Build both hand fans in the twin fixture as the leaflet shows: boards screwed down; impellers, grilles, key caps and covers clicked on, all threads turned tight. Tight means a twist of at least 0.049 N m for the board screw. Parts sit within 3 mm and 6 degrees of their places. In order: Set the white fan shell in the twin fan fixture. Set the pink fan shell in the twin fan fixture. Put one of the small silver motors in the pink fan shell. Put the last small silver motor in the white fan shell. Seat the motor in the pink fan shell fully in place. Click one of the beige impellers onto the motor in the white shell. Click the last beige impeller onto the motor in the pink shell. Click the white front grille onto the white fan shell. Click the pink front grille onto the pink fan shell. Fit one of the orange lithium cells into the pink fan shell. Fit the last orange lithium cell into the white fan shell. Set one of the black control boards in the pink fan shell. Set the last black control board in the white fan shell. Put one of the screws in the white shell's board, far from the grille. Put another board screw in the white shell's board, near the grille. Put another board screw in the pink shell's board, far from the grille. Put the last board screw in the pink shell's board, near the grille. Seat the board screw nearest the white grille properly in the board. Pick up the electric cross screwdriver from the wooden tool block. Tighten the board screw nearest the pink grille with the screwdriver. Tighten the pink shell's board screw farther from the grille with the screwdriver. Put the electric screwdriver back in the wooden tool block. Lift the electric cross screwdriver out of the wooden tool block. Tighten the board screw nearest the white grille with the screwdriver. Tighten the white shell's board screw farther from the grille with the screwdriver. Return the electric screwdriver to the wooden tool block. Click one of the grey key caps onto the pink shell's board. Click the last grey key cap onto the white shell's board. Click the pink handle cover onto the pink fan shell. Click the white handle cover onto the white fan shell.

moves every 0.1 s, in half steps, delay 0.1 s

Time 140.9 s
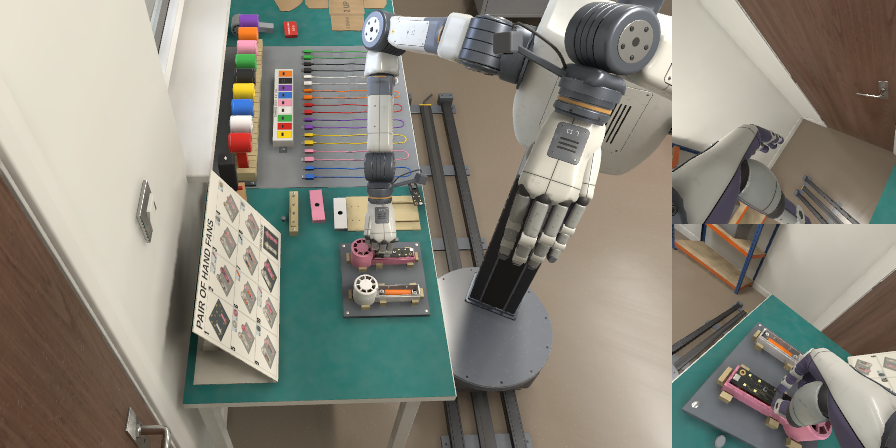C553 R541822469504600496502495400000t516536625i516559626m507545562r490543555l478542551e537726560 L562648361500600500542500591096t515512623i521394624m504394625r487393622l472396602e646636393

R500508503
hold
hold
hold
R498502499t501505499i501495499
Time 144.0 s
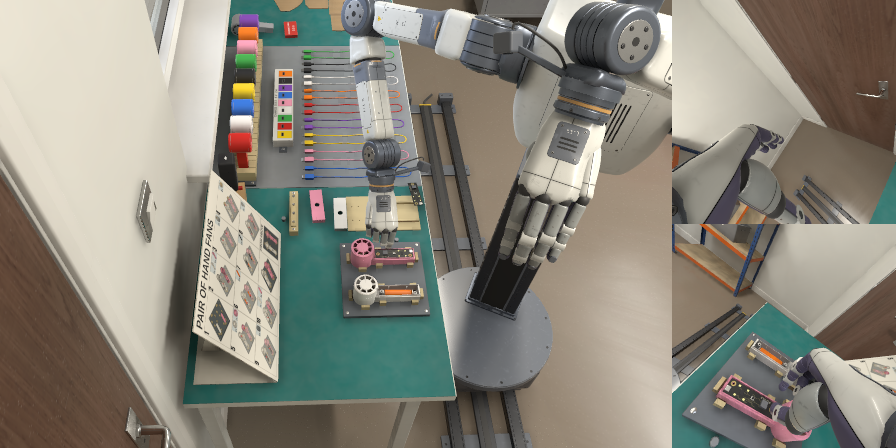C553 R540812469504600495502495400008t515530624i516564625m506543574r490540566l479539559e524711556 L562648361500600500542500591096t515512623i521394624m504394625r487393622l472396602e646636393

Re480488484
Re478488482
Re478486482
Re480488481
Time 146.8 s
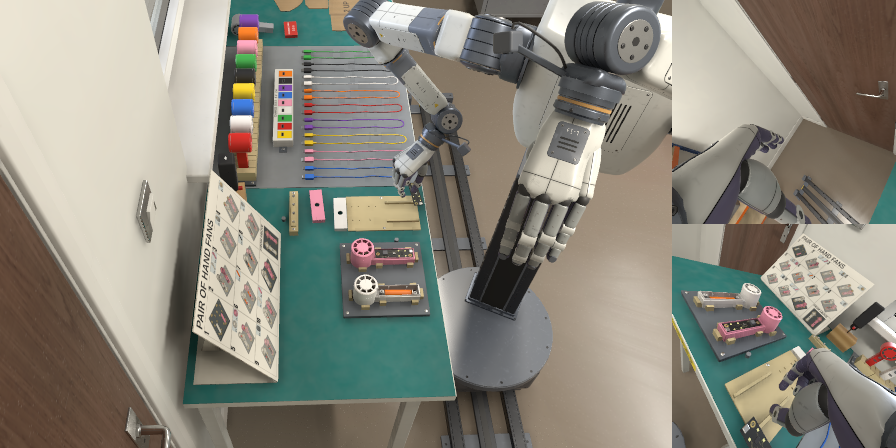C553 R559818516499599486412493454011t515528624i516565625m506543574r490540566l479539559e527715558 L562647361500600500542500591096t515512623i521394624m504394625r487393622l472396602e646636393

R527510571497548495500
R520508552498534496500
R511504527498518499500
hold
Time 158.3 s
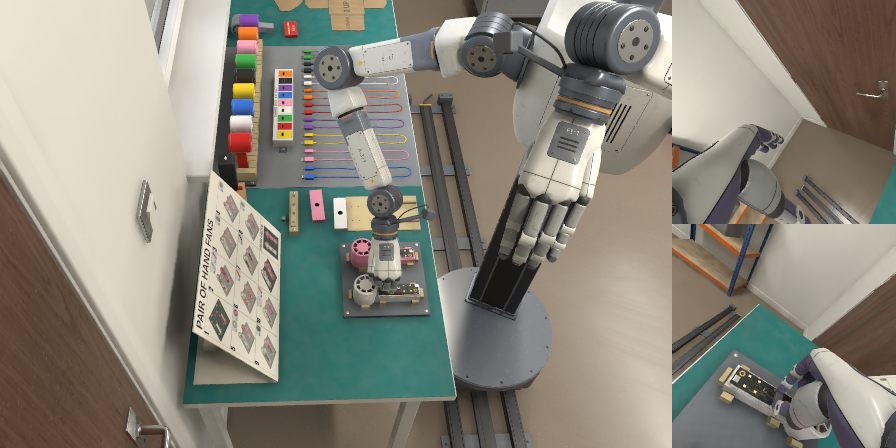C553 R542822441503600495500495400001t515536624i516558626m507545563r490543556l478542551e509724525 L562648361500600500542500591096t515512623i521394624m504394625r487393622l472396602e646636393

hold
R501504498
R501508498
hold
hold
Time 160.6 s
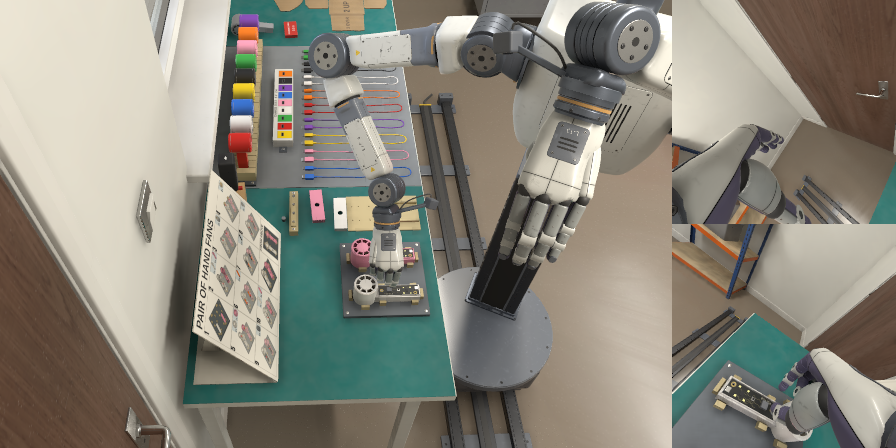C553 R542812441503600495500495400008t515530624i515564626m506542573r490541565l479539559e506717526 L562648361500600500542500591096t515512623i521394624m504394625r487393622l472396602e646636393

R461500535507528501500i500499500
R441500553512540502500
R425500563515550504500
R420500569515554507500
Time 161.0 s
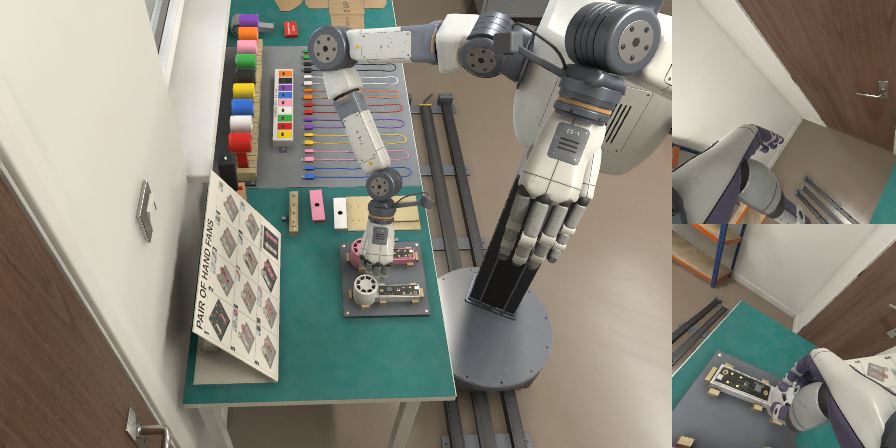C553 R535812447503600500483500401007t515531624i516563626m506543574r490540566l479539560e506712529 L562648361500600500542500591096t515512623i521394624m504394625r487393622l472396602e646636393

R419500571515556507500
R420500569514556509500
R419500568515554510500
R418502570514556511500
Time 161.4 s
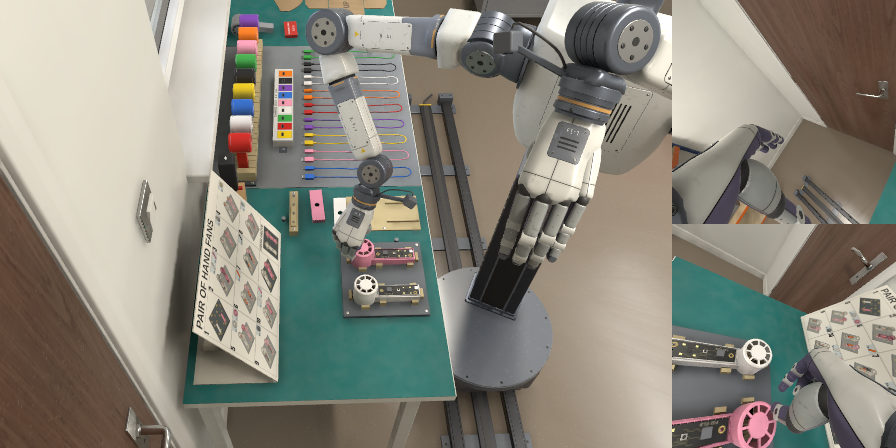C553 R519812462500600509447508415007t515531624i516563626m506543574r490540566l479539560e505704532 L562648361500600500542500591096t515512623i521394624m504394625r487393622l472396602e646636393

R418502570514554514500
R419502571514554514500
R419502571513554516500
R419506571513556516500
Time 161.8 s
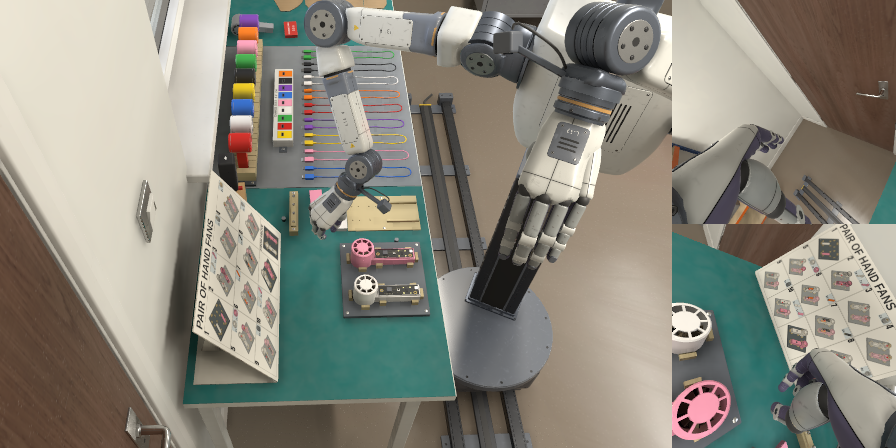C553 R502812476497598519419508442007t515531624i516563626m506543574r490540566l479539560e504699532 L562648361500600500542500591096t515512623i521394624m504394625r487393622l472396602e646636393

R424518567513556519500
R429534561512554520500e508548496
R445544548510546519500e511560493
R462540531509534515500
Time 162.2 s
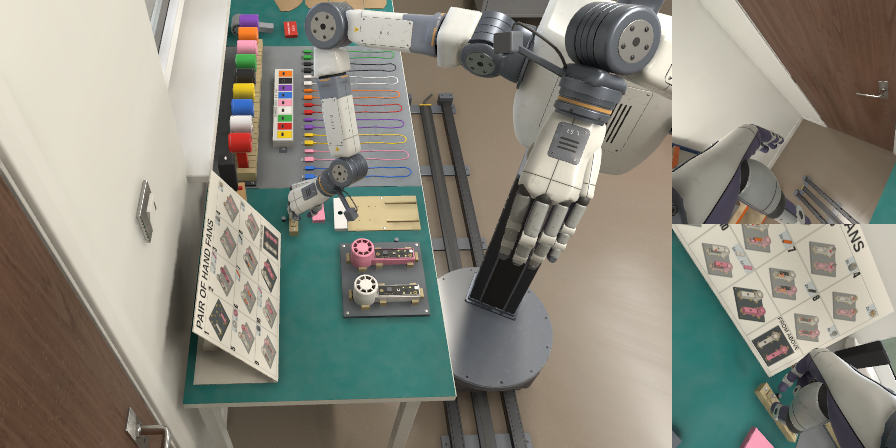C553 R486815490494596529403501477007t515531624i516563626m506543574r490540566l479539560e504703532 L562648361500600500542500591096t515512623i521394624m504394625r487393622l472396602e646636393

R479528516505520509500
R492514506
hold
hold
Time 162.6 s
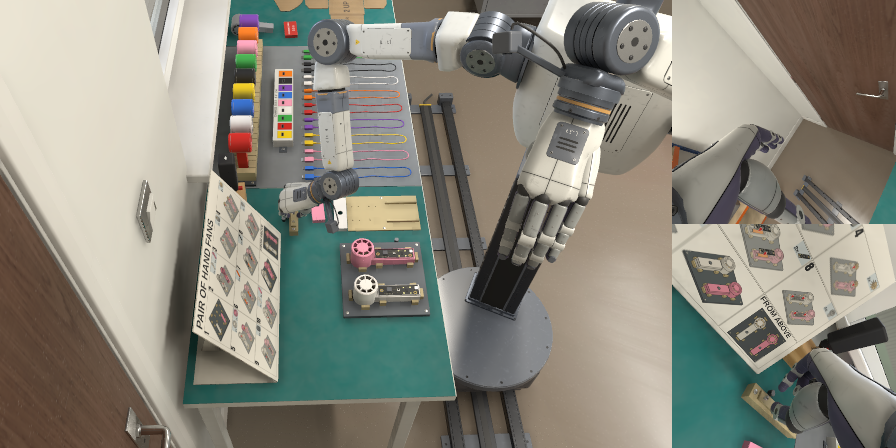C553 R481821495493594533400494494007t515531624i516563626m506543574r490540566l479539560e506711531 L561648361500600500542500591096t515512623i521394624m504394625r487393622l472396602e646636393

hold
R498516499501500498500
R498532499
R498536499
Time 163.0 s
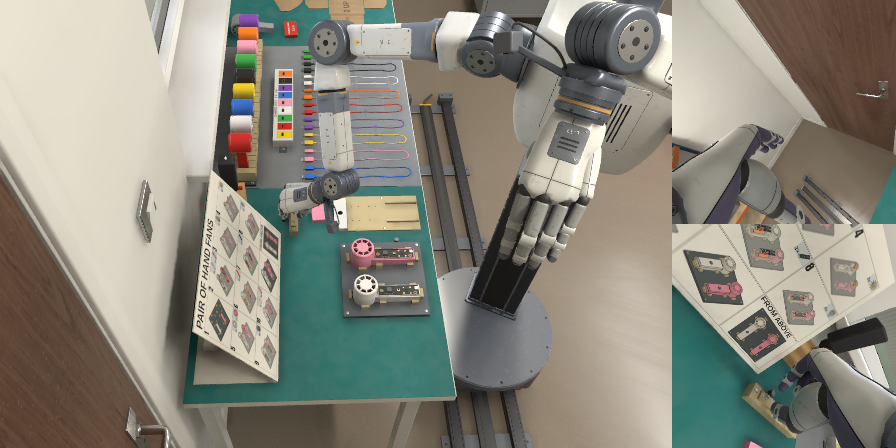C553 R481822495493594534400494494007t515531624i516563626m506543574r490540566l479539560e506712531 L562648361500600500542500591096t515512623i521394624m504394625r487393622l472396602e646636393

R498526499
R498514499
hold
hold
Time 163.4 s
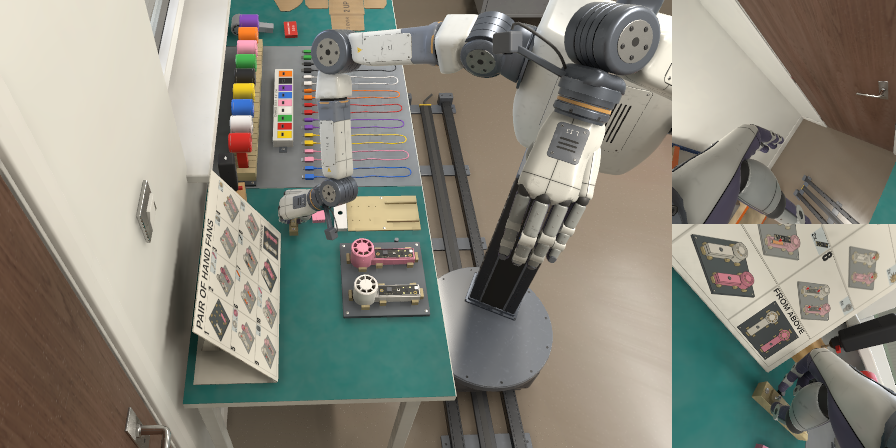C553 R480828494493594534400495494007t515531624i516563626m506543574r490540566l479539560e508717530 L562648361500600500542500591096t515512623i521394624m504394625r487393622l472396602e646636393

hold
Rt500504500i500494500
hold
Rt500504500i500494500
Rt500504500i501493500
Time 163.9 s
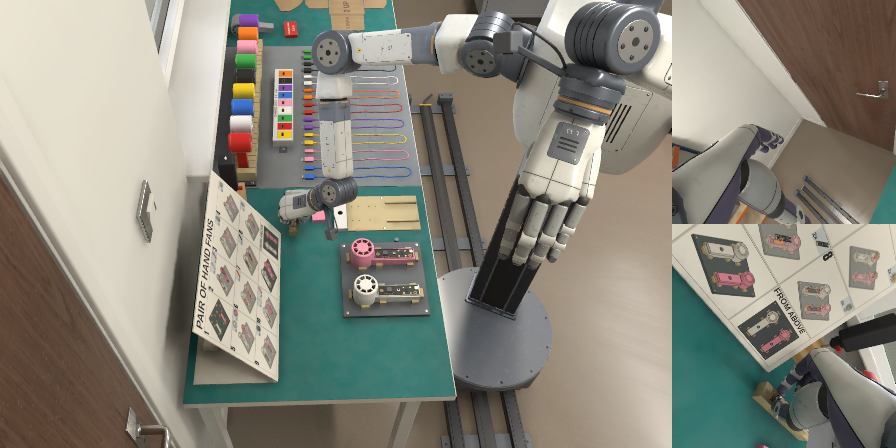C553 R480828494493594534400495494001t515534624i516558626m506544574r490540566l479539560e508717530 L562648361500600500542500591096t515512623i521394624m504394625r487393622l472396602e646636393

Rt500502500i500496500
Rt500501500i500497499m500500499
Rt500502499r500500499l500500499
Rt501504499i501497499
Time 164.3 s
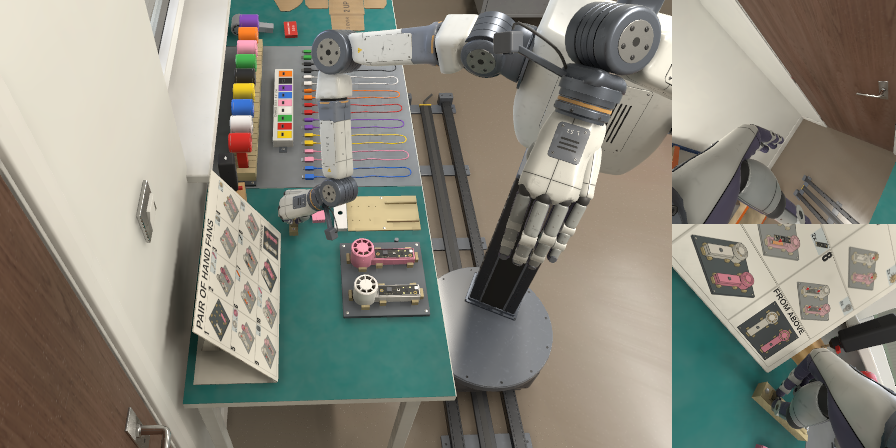C553 R480827494493594534400495494000t515535625i516554626m506544574r490540566l479539559e508717530 L562648361500600500542500591096t515512623i521394624m504394625r487393622l472396602e646636393

Rm500500499
hold
R502500501
hold
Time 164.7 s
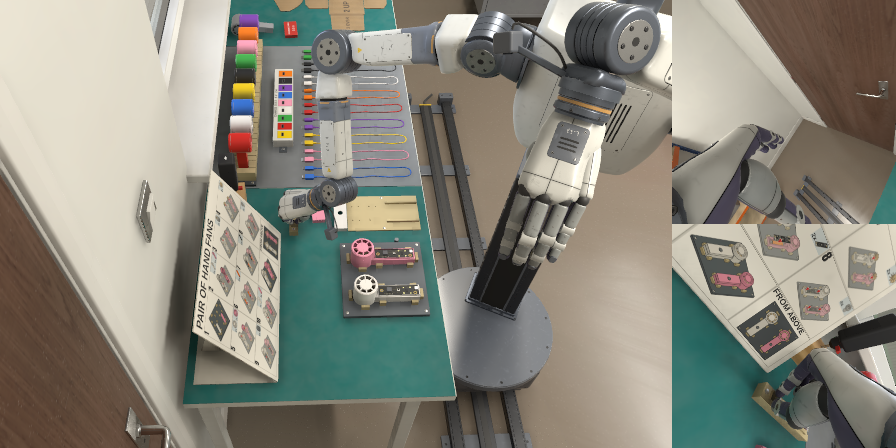C553 R480827494493594534400495494000t515535625i517553626m506544573r490540565l478539559e508717530 L562648361500600500542500591096t515512623i521394624m504394625r487393622l472396602e646636393

hold
hold
R503498500
R503496500
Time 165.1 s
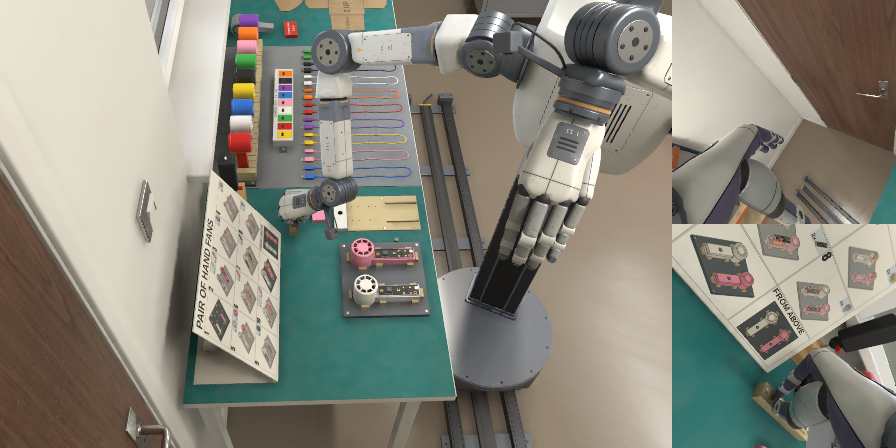C553 R480827494493594534400495494000t515535625i517553626m506544573r490540565l478539559e508717530 L562648361500600500542500591096t515512623i521394624m504394625r487393622l472396602e646636393

R500494500
R499492502
R499490502
hold
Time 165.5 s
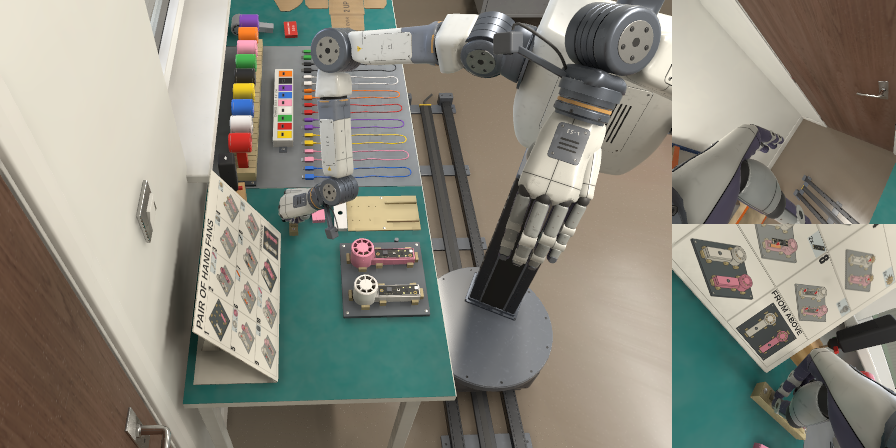C553 R481826494493594534400495494000t516538624i518548625m506544573r490540565l478539559e508716530 L562648361500600500542500591096t515512623i521394624m504394625r487393622l472396602e646636393

Rt499504500i499501501
Rr500500499
hold
hold
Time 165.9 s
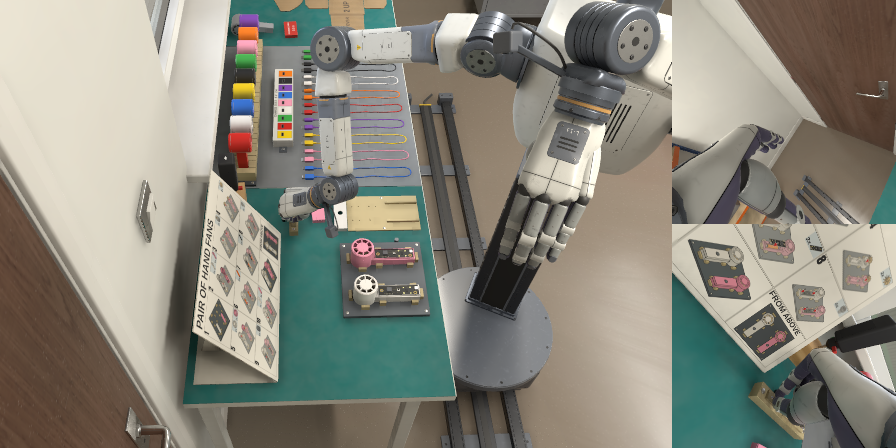C553 R481825495493594534400495494000t515539625i517551625m506544573r490540564l478539559e507715530 L562648361500600500542500591096t515512623i521394624m504394625r487393622l472396602e646636393

R500498500t501500499i500501500r500500501
R500496500t500495500i499506501m500500501
R500496500t501492500i499510500m500500502r500500502l500500501
R500496500t500493500
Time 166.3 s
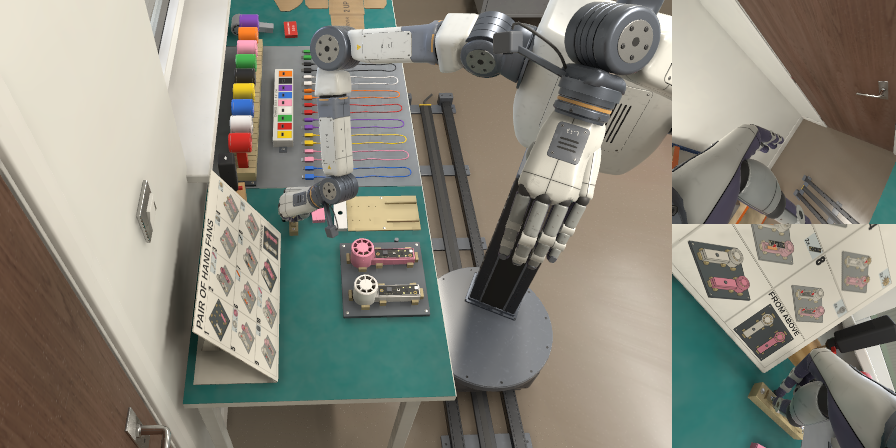C553 R481825494493594534400495494000t515537624i516555626m506544573r490540565l478539559e507715530 L562648361500600500542500591096t515512623i521394624m504394625r487393622l472396602e646636393

R500490500
R500482500t500498500
R500478500
R500478500
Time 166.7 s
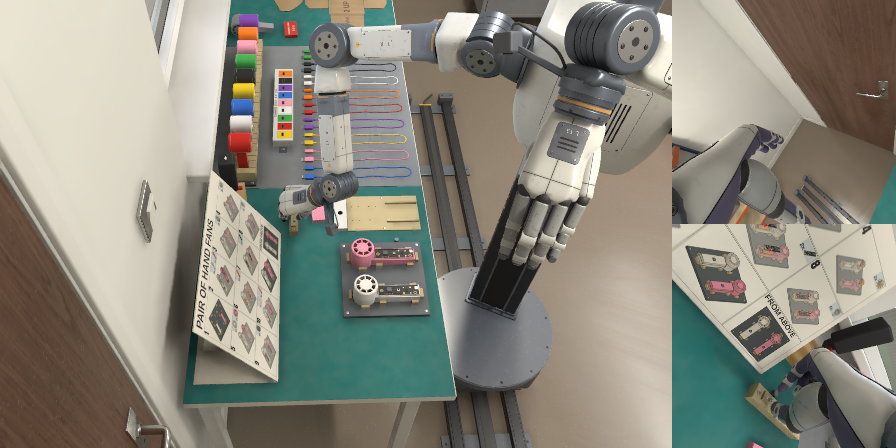C553 R481823494493594534400495494006t515532624i516561625m506544575r490540566l478539559e507713530 L562648361500600500542500591096t515512623i521394624m504394625r487393622l472396602e646636393

hold
hold
hold
R499498502496500499500
R500496503487500497500
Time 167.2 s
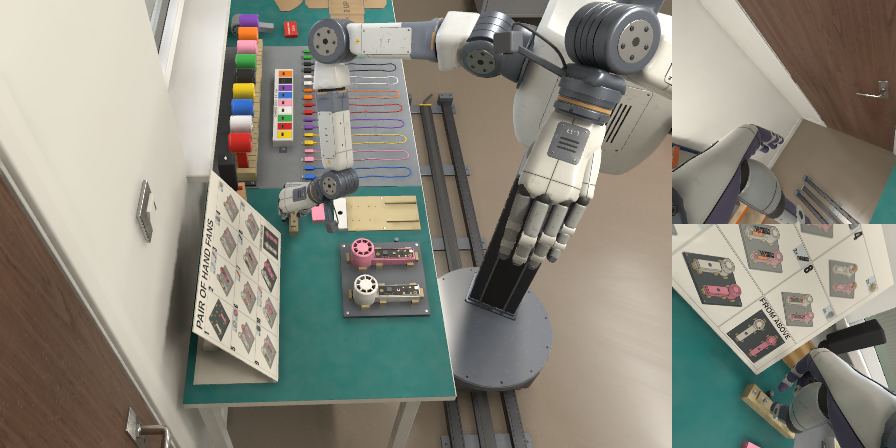C553 R481820494493594534400495494006t515531624i516562625m506544575r490540566l478539559e506710531 L562648361500600500542500591096t515512623i521394624m504394625r487393622l472396602e646636393

R499494504475500495500
R501492506468500495500
R499490507467500493500
R501492506467500493500
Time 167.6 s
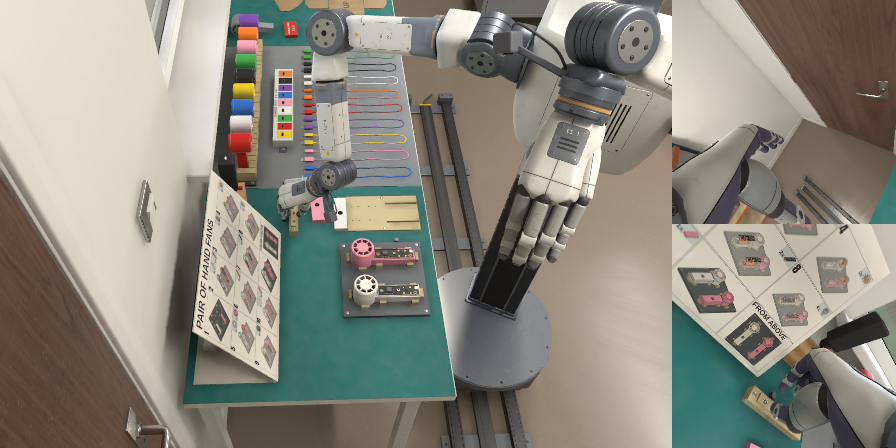C553 R481819495495598520400496495006t515531624i516562625m506544575r490540566l478539559e505704532 L562648361500600500542500591096t515512623i521394624m504394625r487393622l472396602e646636393

R499494504472500493500
R500496503481500495500
R500498503491500498500
hold
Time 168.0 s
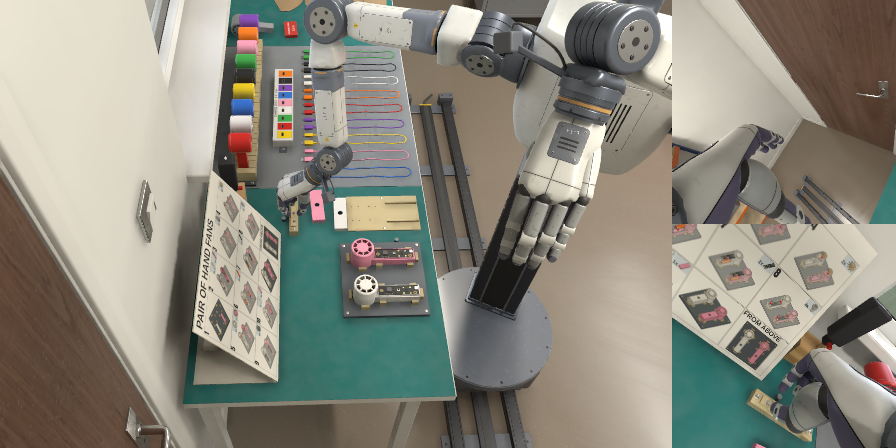C553 R481818495500600501400500495006t515531624i516562625m506544575r490540566l478539559e503697532 L562648361500600500542500591096t515512623i521394624m504394625r487393622l472396602e646636393

R500500500
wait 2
R495512506
R491526514
R490534518
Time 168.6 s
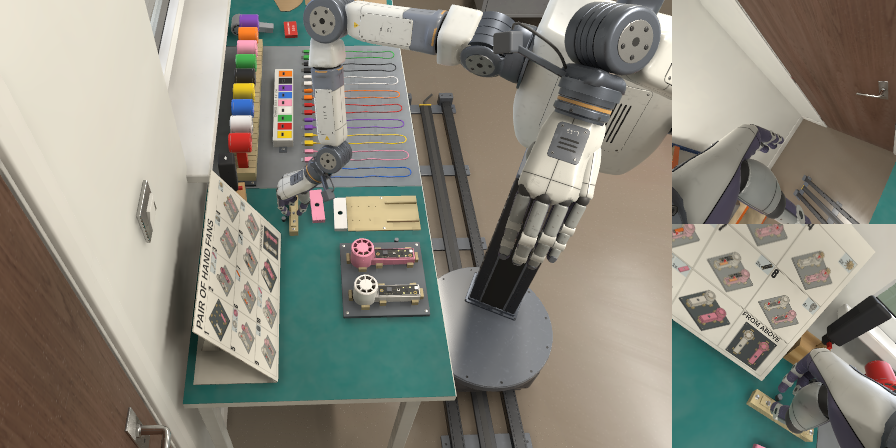C553 R480819495500600500400500495006t515531624i516562625m506544575r490540566l478539559e504697532 L562648361500600500542500591096t515512623i521394624m504394625r487393622l472396602e646636393

R490534518
R493528512
R496520505
R497508497
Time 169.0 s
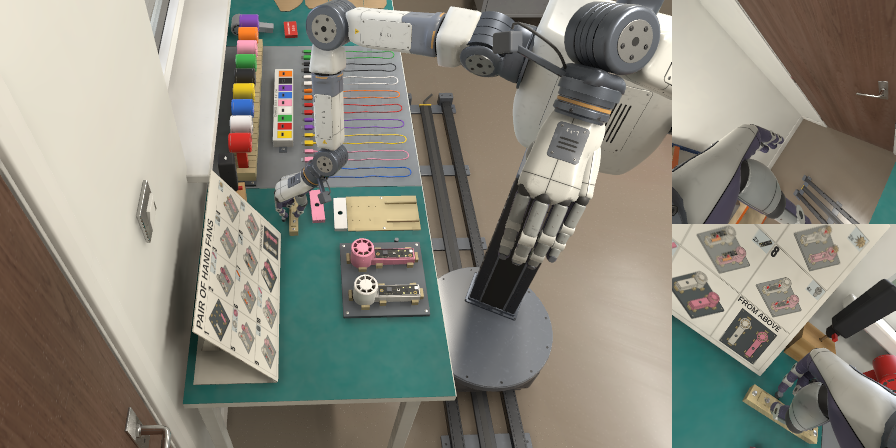C553 R479825499500600500400500495006t515531624i516562625m506544575r490540566l478539559e505702534 L561648362500600500542500591096t515512623i521394624m504394625r487393622l472396602e646636393

R497502495
R497500495
R498500493
R498498496
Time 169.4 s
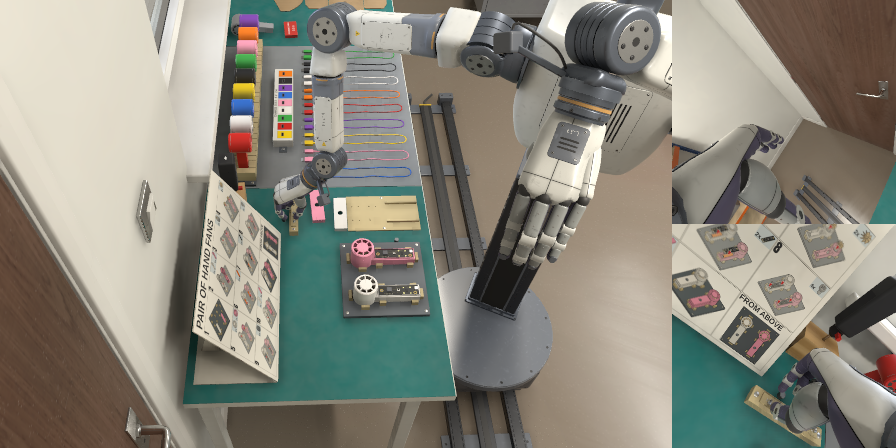C553 R478826498500600500400500495006t515531624i516562625m506544575r490540566l478539559e505704534 L562648361500600500542500591096t515512623i521394624m504394625r487393622l472396602e646636393

R498494496
R504484495
R509474492
R515466491
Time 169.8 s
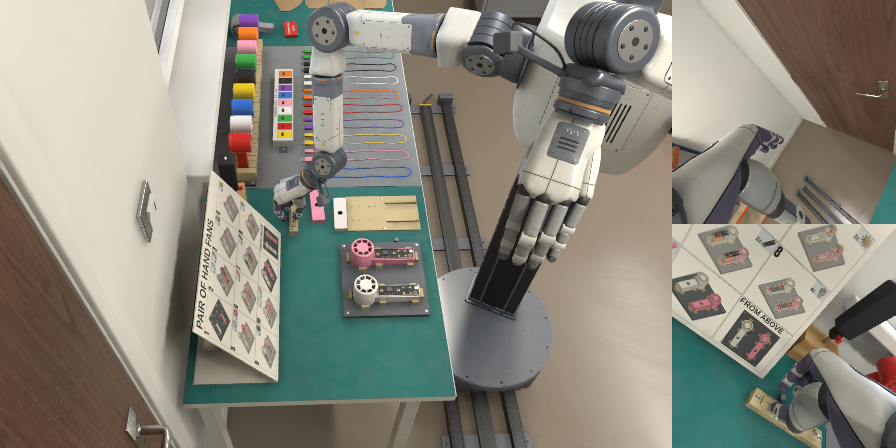C553 R478825497500600500400500495006t515531624i516562625m506544575r490540566l478539559e505703533 L562648361500600500542500591096t515512623i521394624m504394625r487393622l472396602e646636393

R514468489
R509478492
R504492498498500499500
hold
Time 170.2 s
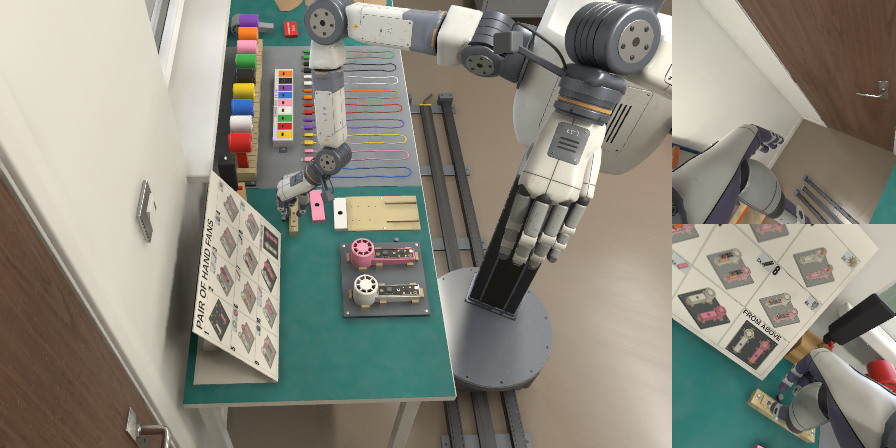C553 R481819495500600500400500495006t515531624i516562625m506544575r490540566l478539559e504697533 L562648361500600500542500591096t515512623i521394624m504394625r487393622l472396602e646636393

hold
hold
R498514506
R494528513
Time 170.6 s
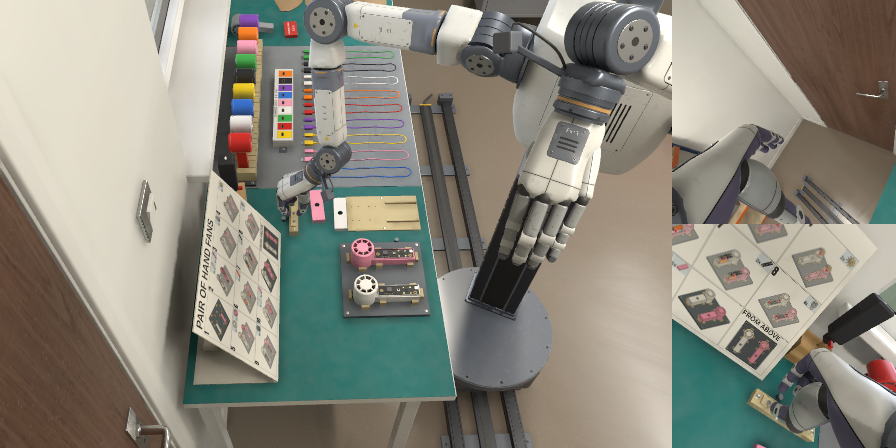C553 R481819495500600500400500495006t515531624i516562625m506544575r490540566l478539559e504697533 L562648361500600500542500591096t515512623i521394624m504394625r487393622l472396602e646636393

R492534516
R491532514
R494522508
R497514500
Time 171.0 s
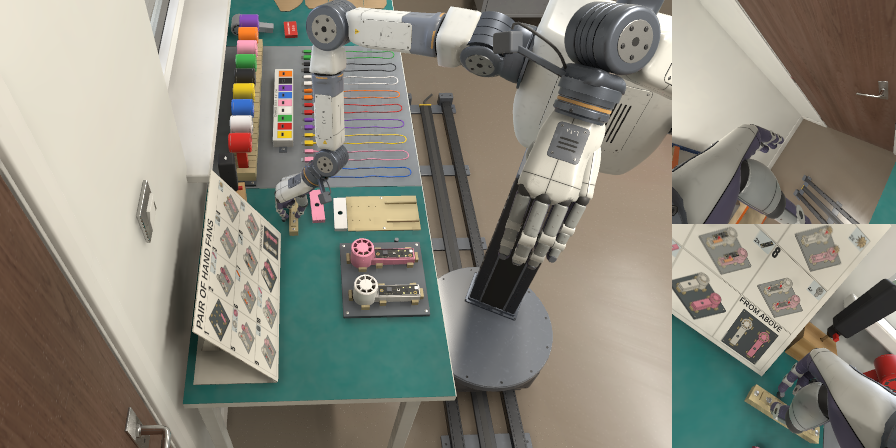C553 R479826498500600500400500495006t515531624i516562625m506544575r490540566l478539559e505702533 L561648361500600500542500591096t515512623i521394624m504394625r487393622l472396602e646636393

R497504495
R498500493
R497498495
R495496496
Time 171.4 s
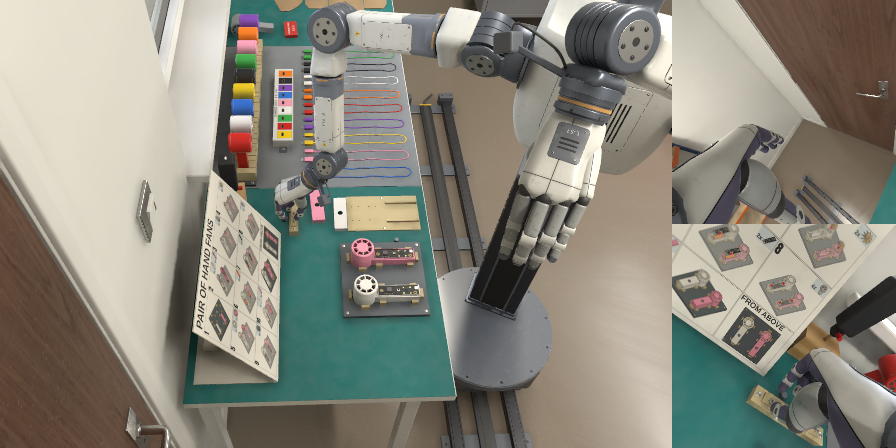C553 R479826497500600500400500495006t515531624i516562625m506544575r490540566l478539559e505704534 L562648361500600500542500591096t515512623i521394624m504394625r487393622l472396602e646636393

R500488497
R507476495
R512466492
R514464489
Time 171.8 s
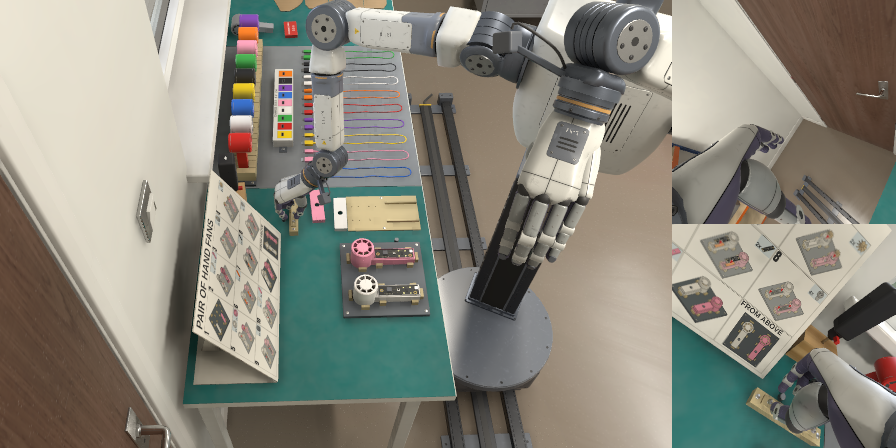C553 R479823496500600500400500495006t515531624i516562625m506544575r490540566l478539559e505702533 L561648361500600500542500591096t515512623i521394624m504394625r487393622l472396602e646636393

R510476490
R505490497
R500498500
hold
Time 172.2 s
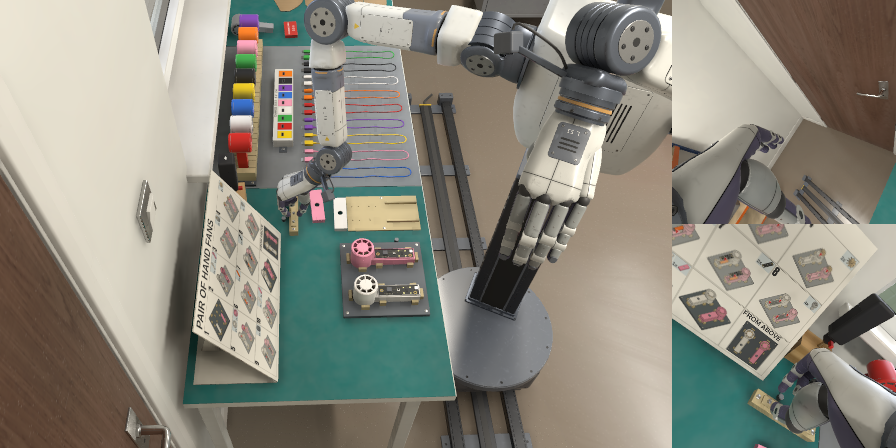C553 R481819495500600500400500495006t515531624i516562625m506544575r490540566l478539559e504697533 L562648361500600500542500591096t515512623i521394624m504394625r487393622l472396602e646636393

hold
R504512508
R509522515
R511532522
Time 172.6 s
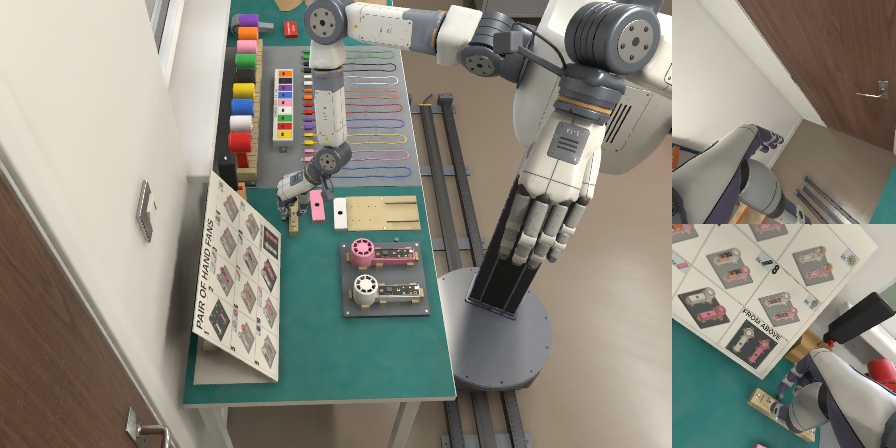C553 R481820496500600500400500495006t515531624i516562625m506544575r490540566l478539559e504698533 L562648361500600500542500591096t515512623i521394624m504394625r487393622l472396602e646636393

R509530520
R507526513
R505518504
R501508496
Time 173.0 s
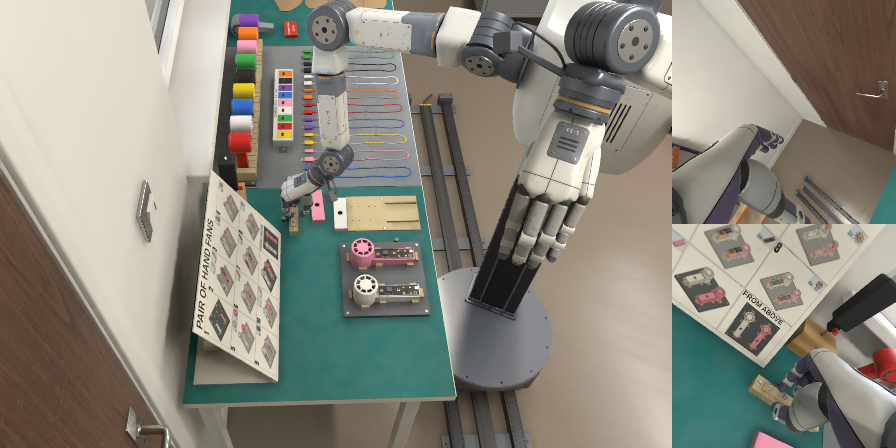C553 R483826499500600500400500495006t515531624i516562625m506544575r490540566l478539559e505702534 L561648362500600500542500591096t515512623i521394624m504394625r487393622l472396602e646636393

R501502493
R502500494
R502500494
R501496496
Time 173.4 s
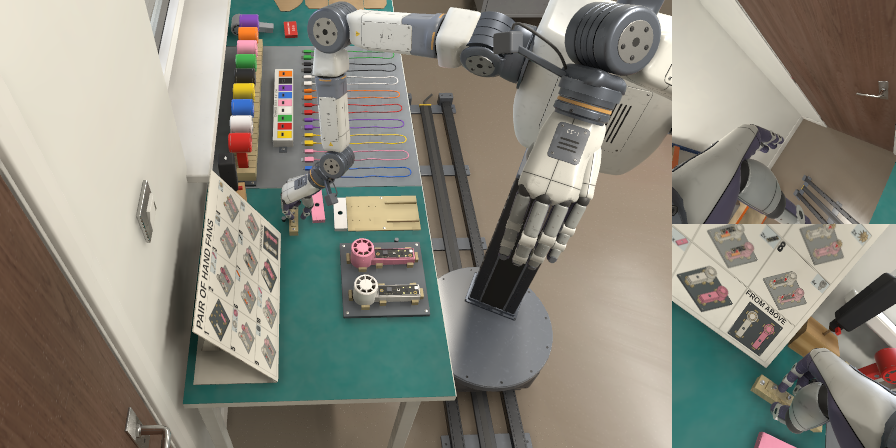C553 R483827498500600500400500495006t515531624i516562625m506544575r490540566l478539559e506704534 L562648361500600500542500591096t515512623i521394624m504394625r487393622l472396602e646636393

R501492496
R497482495
R491474492
R486468489
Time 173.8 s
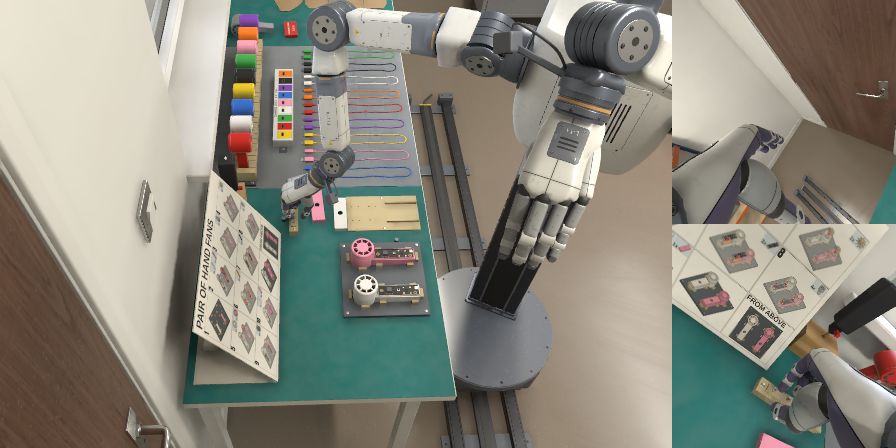C553 R483824497500600500400500495006t515531624i516562625m506544575r490540566l478539559e505703534 L562648361500600500542500591096t515512623i521394624m504394625r487393622l472396602e646636393

R487468487
R491478492
hold
R500500500
